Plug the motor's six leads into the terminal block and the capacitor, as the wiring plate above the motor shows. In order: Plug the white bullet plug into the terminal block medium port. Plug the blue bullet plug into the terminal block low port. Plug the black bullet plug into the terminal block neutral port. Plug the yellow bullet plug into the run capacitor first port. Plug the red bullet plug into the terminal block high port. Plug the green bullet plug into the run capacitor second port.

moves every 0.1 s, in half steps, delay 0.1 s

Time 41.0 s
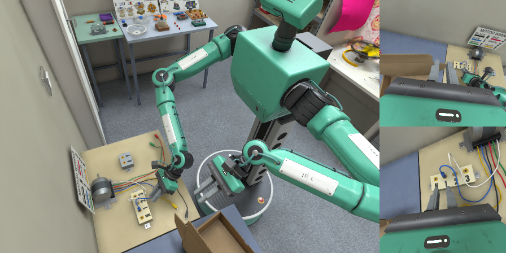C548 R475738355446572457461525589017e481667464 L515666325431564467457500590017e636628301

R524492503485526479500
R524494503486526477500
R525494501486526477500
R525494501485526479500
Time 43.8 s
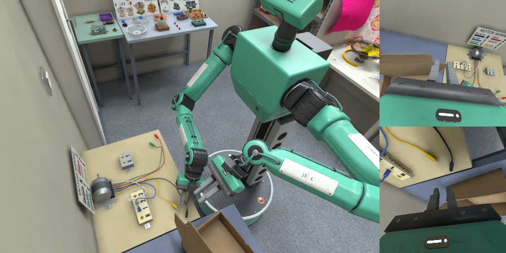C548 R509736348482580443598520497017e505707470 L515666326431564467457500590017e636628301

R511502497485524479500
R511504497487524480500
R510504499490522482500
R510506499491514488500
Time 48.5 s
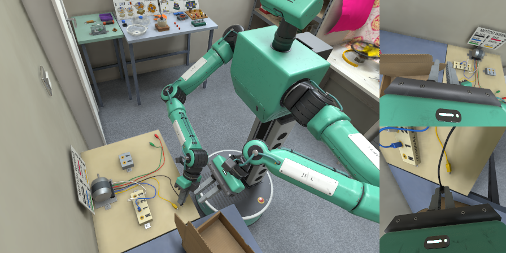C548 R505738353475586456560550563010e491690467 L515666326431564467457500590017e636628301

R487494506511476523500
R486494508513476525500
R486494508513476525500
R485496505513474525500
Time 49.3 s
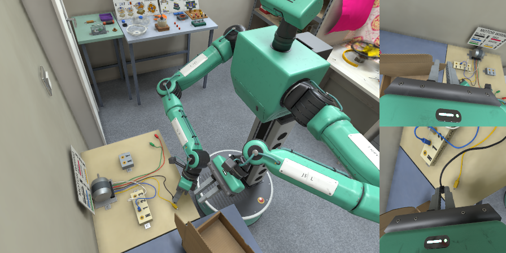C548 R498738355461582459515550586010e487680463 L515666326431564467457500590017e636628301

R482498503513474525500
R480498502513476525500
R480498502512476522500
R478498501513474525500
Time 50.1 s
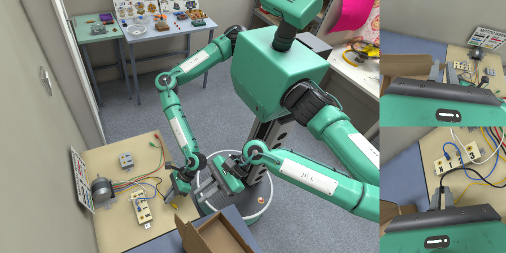C548 R488738354447573457463526589010e484668459 L515666326431564467457500590017e636628301

R473500495513474525500
R474502493513476525500
R472502492511476523500
R463504487511478521500
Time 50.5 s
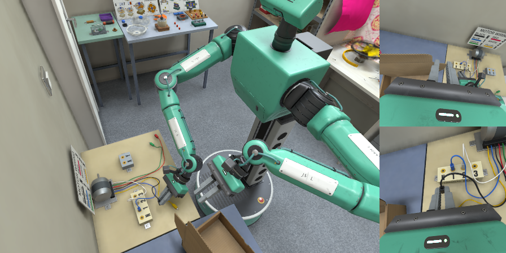C548 R483739352443568453445511583010e484664458 L515666326431564467457500590017e636628301

R456504484510482518500
R461504488505490510500
R472502492501496503500
R486500496
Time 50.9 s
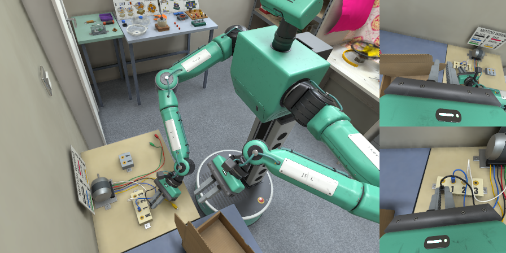C548 R474741348441564451436500577010e485663456 L515666325431564467456500590017e636628301

hold
hold
hold
hold
R493498496
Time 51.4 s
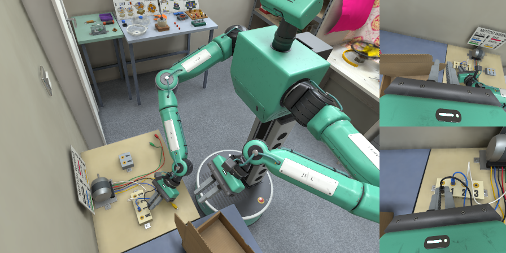C548 R473741348442564450436501577010e485663456 L516666326431564467457500590017e636628301

R484498488
R476500478
R469504474
R473512479
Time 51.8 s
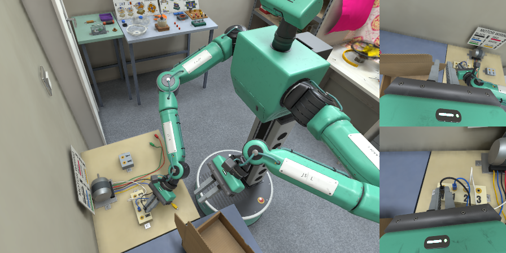C548 R469742344442564450436501577010e486663454 L515666326431564467456500590017e636628301

R483520485
R491520495
R499512502
R502508504
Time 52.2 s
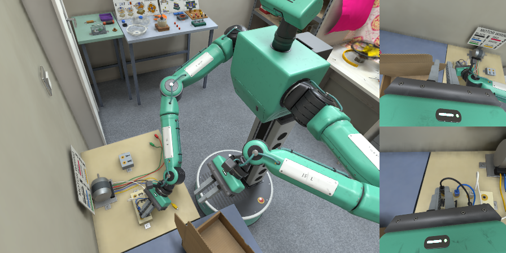C548 R465746341442564450436501577010e490667451 L515666325431564467456500590017e636628301

R502508504
R501510503
R501512503
R501516503501500498500
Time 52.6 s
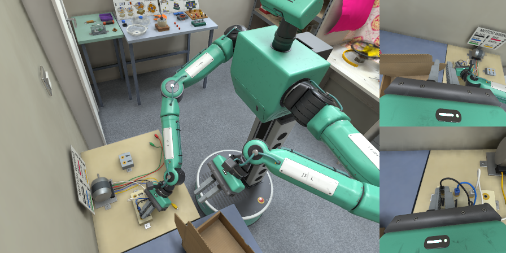C548 R466748341441564450436501577010e491669451 L516666326431564467457500590017e636628301

R501520503502500497500
R502522504503500495500
R502524504504500493500
hold
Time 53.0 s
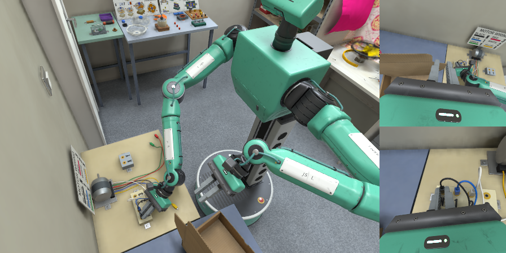C548 R466749341441564450436500577010e492670450 L516666326431564467457500590017e636628301

hold
hold
R502514504503500495500
R502506504501500498500e502496497
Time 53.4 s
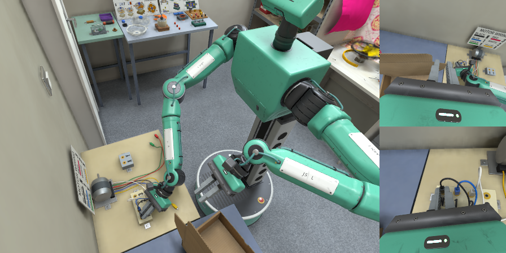C548 R466749341441564450436500577010e492670450 L516666326431564467457500590017e636628301

R501500503
R501496503500500500500
hold
R501494503
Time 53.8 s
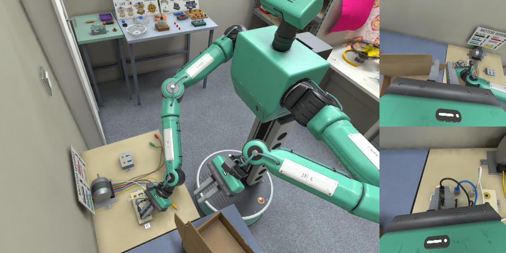C548 R466749341441564450436500577010e492669450 L515666325431564467457500590017e636628301

hold
hold
R501494503500500500510
R501494503500500500506
R502498504
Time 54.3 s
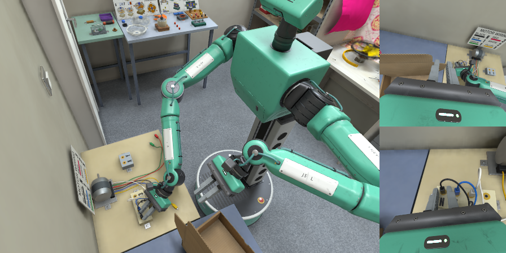C548 R465748341441564451436500577020e491668450 L515666326431564467457500590017e636628301

hold
hold
hold
hold
R509490508
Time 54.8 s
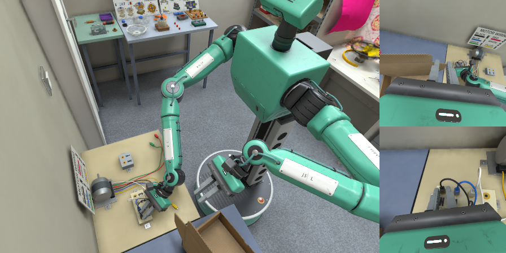C548 R465748341441564451436500577016e491668450 L515666326431564467457500590017e636628301

R518480516
R532464529498502499500
R543456536499504494500
R538462533499510483500
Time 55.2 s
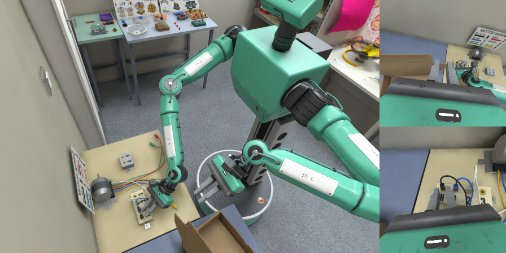C548 R469745344441564451436501577016e488666453 L515666325431564467457500590017e636628301

R529478525500518474500
R523486516500520469500
R522490514498520468500
R521490515498522468500
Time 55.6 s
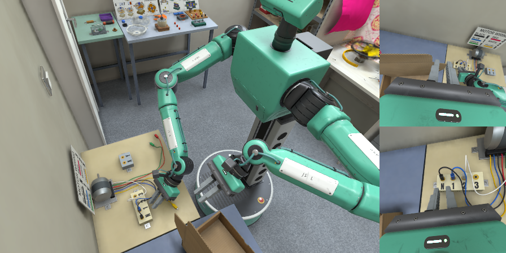C548 R476739349448573456446511583016e484662457 L516666326431564467457500590017e636628301

R521492515498522468500
R522492514498520468500
R520492513498520468500e497502505
R520494513498520468500
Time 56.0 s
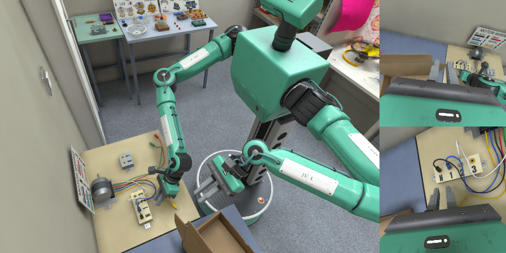C548 R481737352460584463464523590016e483663459 L516666326431564467457500590017e636628301

R520494510498520468500
R520496510500520469500
R521496508500520469500
R521496508498522468500
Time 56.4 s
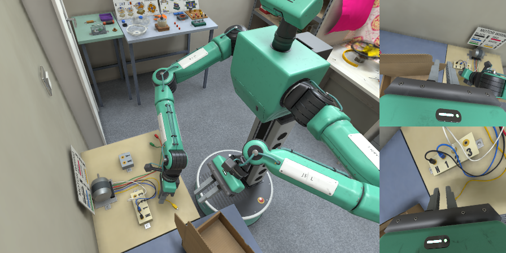C548 R485736354478592468488530595016e482666462 L515666326431564467457500590017e636628301

R518496509498522468500
R518498509498520468500
R519498507498520468500
R520500505498520468500
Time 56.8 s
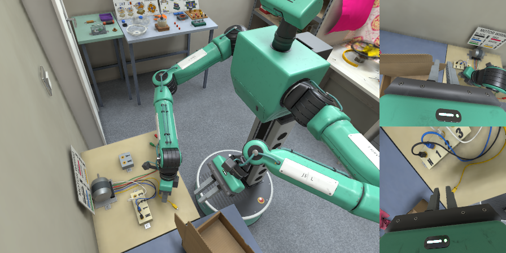C548 R489736355496595469510531594016e482670464 L515666326431564467457500590017e636628301

R518500504498522468500
R516500505498522468500
R517500506498520468500
R516500505499520471500
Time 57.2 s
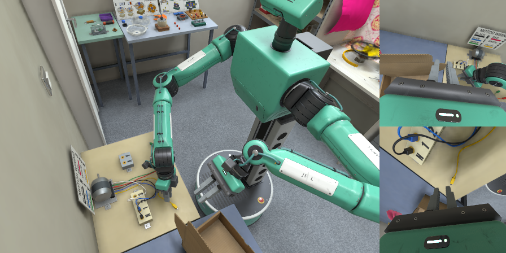C548 R492736355511594468530528591016e483674466 L516666326431564467457500590017e636628301

R514500504499520471500
R515500502498520468500
R515502502498522468500e506522509
R512502503498522468500
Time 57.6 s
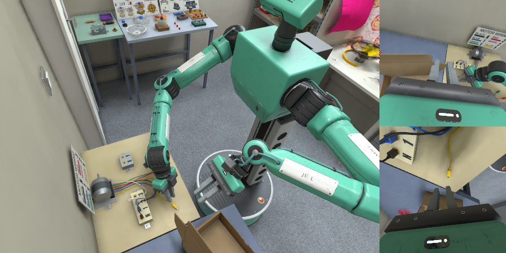C548 R496737355529588464551517584016e484681469 L516666326431564467457500590017e636628301

R512502503498520468500
R511502502499518471500
R508504502499516476500
R506506501499512483500
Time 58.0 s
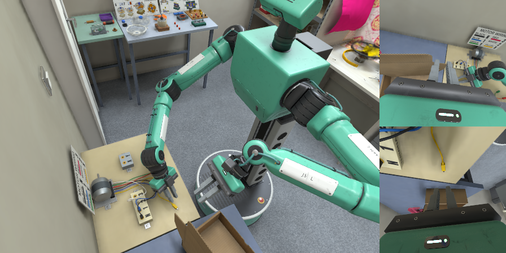C548 R498737355541581459564506576016e486685471 L515666326431564467457500590017e636628301

R503510502499506490500
hold
hold
hold
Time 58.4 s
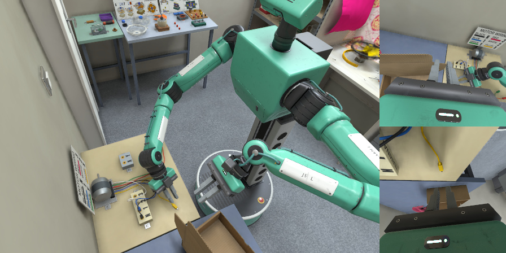C548 R498739355546577456569500572016e487688472 L515666326431564467457500590017e636628301

R502508504499500502506
R504522505
R504538505500498500500
R503546502498496499500
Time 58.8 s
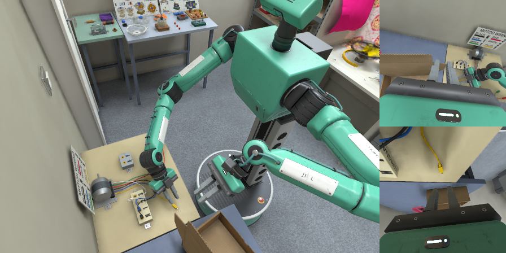C548 R499742356545577456569501572022e488690472 L516666326431564467457500590017e636628301

R503546502
R503542502
R501532503
R501524503
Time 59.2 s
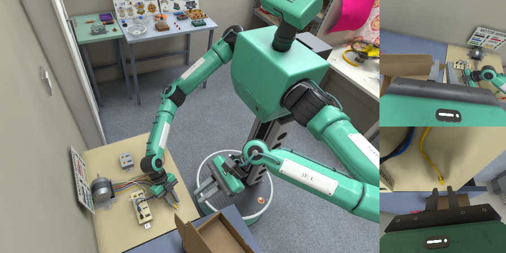C548 R499753355547577456568501574022e492694470 L515666325431564467456500590017e636628301

R501516503
R501512503e504496490
R501506503e501494491
hold
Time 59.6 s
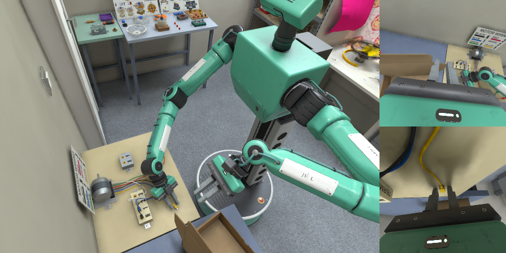C548 R499757355547577456568501574022e493695469 L515666326431564467457500590017e636628301

hold
R501498503500500500478
hold
hold
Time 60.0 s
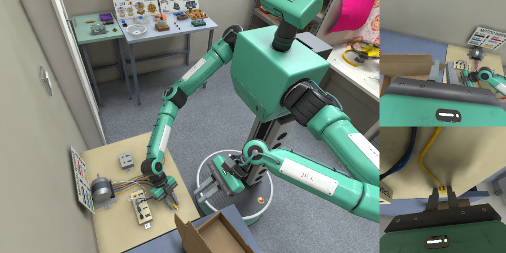C548 R499757356547577456568501574010e493694469 L516666326431564467457500590017e636628301

hold
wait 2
R500484504
R498470508501500503500
R493456519502496508500
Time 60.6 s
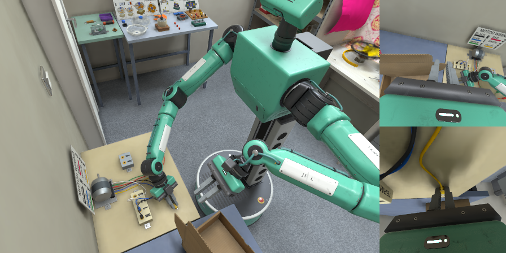C548 R499756356547577456568501574010e493694469 L515666325431564467457500590017e636628301

R488450530502490515500
R484456537502486523500
R483468539504482528500
R482476541504480531500
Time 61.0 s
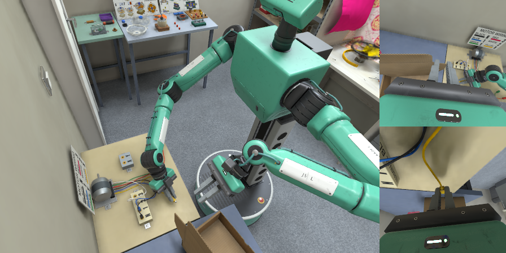C548 R496746362539584461561509579010e484687476 L515666326431564467457500590017e636628301

R480480544505480534500
R478480547503482533500
R478482550504482531500e472464527
R476486554506480532500
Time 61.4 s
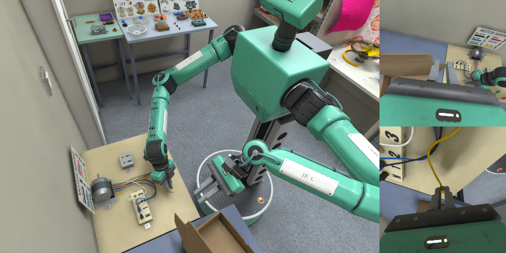C548 R491742371522592468546519587010e478680483 L516666325431564467457500590017e636628301

R474486554505480534500
R474488554503482533500
R474490554504482531500
R471492555504480531500
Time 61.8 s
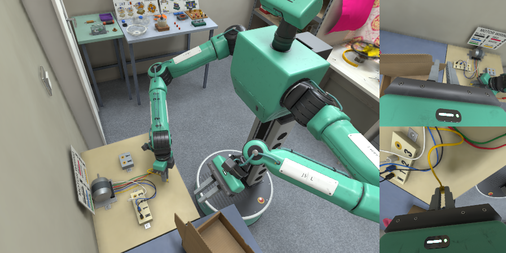C548 R486740381505596472529525592010e474675489 L515666326431564467457500590017e636628301

R471494555505480534500
R468494556505482534500
R469496554504482531500
R466496552504482531500
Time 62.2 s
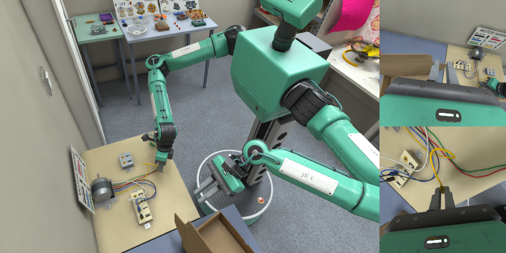C548 R479739393485596475509527596010e470670497 L515666326431564467457500590017e637628302

R465498549505482534500e489476529
R464498546505482534500
R464498543503480533500
R463500541504482531500
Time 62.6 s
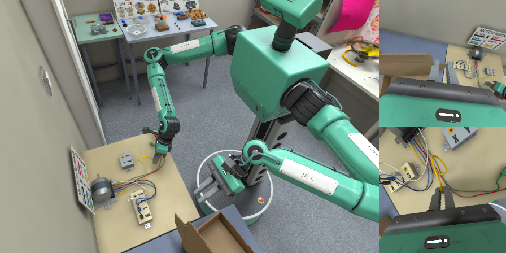C548 R472738403465590474489523597010e468665504 L515666326431564467457500590017e637628301

R461498537503482533500
R459500531505482534500
R458502526505482534500
R457502520503482533500
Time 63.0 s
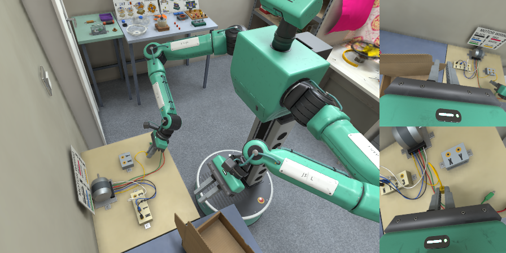C548 R463739410448580471471516594010e467663511 L515666326431564467457500590017e637628302

R454502514504482531500
R447504505504484528500
R444504499502486523500
R455504496502492513500
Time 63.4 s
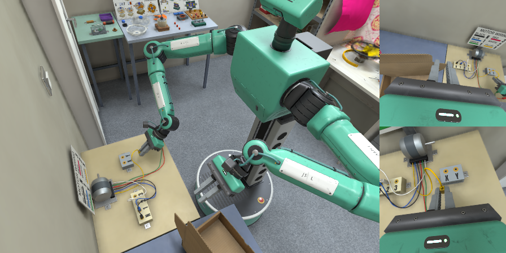C548 R453740413435568465456504590010e467662513 L516666326431564467457500590017e637628302

R468504494
R486502496
hold
hold
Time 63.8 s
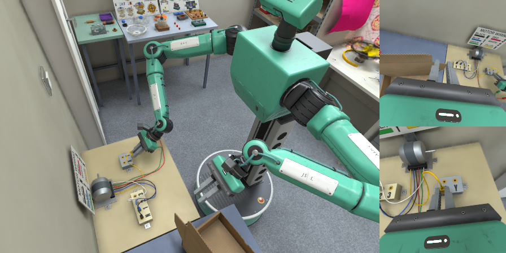C548 R445741411433564463453501588010e467662513 L515666326431564467457500590017e637628301

hold
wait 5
R492500498
R478500494
R467500489
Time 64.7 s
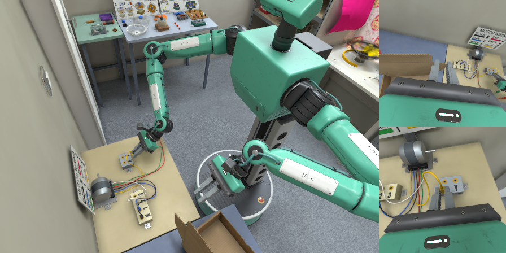C548 R445741411433564463453501588010e467662512 L516666326431564467457500590017e637628301

R459502486499500502500e500498481
R463512487e501502479
R473520490
R487518499
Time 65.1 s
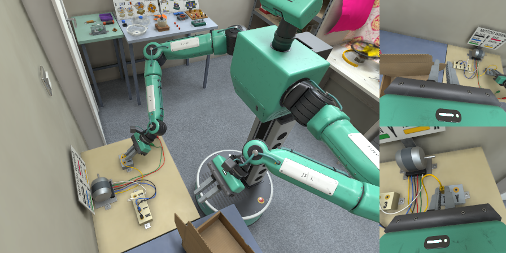C548 R437743408432564463453501588010e467662509 L515666326431564467456500590017e637628302

R496514502
R501512503
R502510501
R501508503
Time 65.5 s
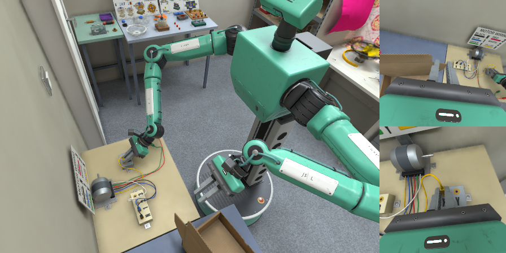C548 R435747407432564463453501588010e467664508 L515666326431564467457500590017e637628301

R501512503
R502516501499500497500
R502520501500500496500
R503522502503500495500
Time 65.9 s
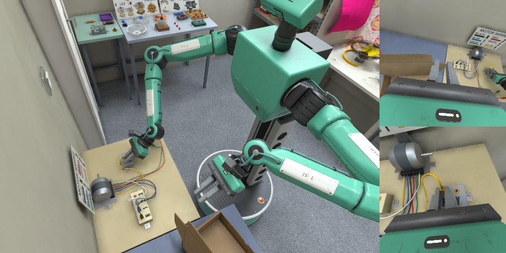C548 R435748407432564463453501588010e468666507 L516666326431564467457500590017e637628301

R503524502504500493500
R502526504
hold
hold
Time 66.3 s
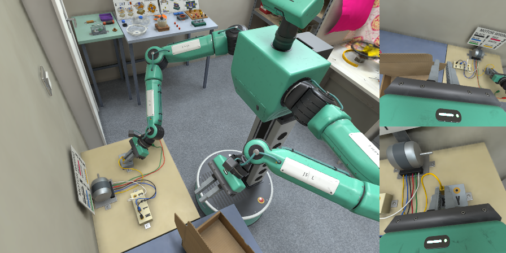C548 R435749407432564464454501589010e468666507 L516666326431564467457500590017e636628301

R503516502500498496500
R503506502499498497500
R503500502
R503496502501500498500
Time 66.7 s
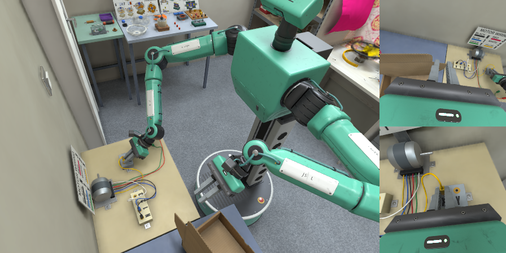C548 R435749407432564463453501588010e468666507 L515666325431564467457500590017e636628301

R503496502500500500500
hold
hold
hold
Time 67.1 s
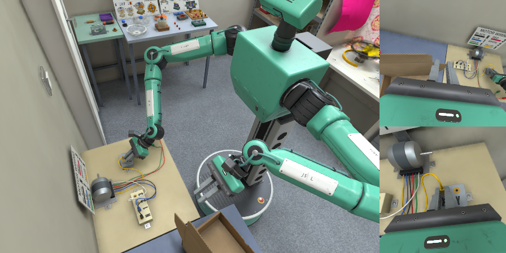C548 R435749407432564464453501588010e468666507 L515666326431564467457500590017e637628301

R503496502498500499510
R503496502498500499506
hold
hold
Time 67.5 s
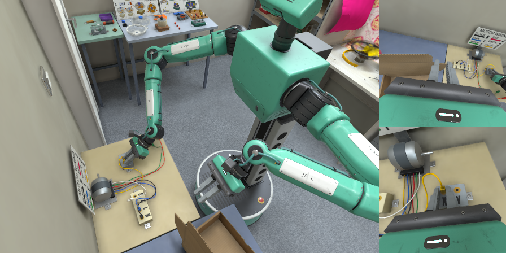C548 R435748407433564463453501588016e468666508 L516666326431564467457500590017e637628302

hold
hold
R507492507 L496498514501500498500
R519480512 L491498530503498499500
R533462523 L485502552510492499500e441470497
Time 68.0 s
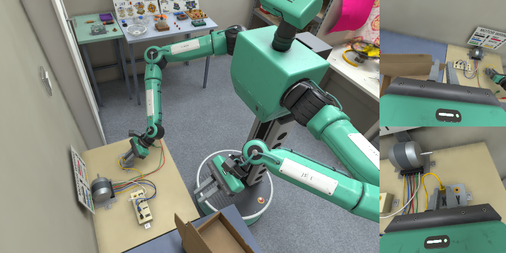C548 R436748407433564463453501588016e468665508 L515666326431565467456499590017e636628301

R541448532 L479508569518484497500e418458496
R535432545 L474512576525478494500
R525420555 L474516580529476495500
R513416559e495442558 L474520580529476495500
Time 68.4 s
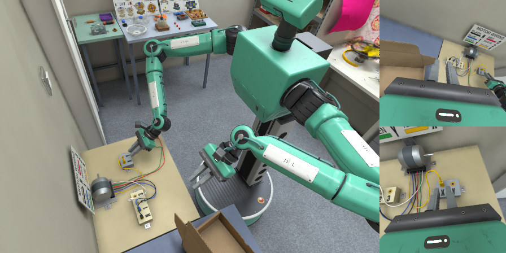C548 R443737414433564463453501588016e466659516 L511668339436570468447490584017e620620301

R505414560502502501500e498440564 L476524581529476495500
R499416563e504444566 L476526581529476495500
R495416565 L474528585529476495500
R491418567500502500500 L474532585529476495500
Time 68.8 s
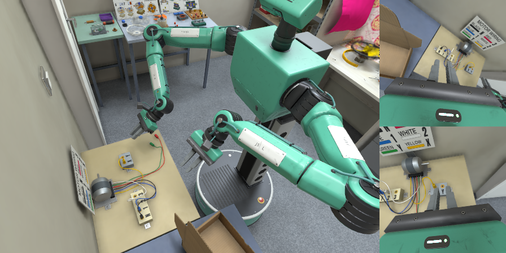C548 R445719427432564464454501589016e466647531 L505673356445579474432475569017e598616304

R490420569 L473536586529476495500e408504528
R489424571500502500500 L473538586529476495500
R488426573 L472538588528476496500
R487430574500502500500 L473542586528476496500
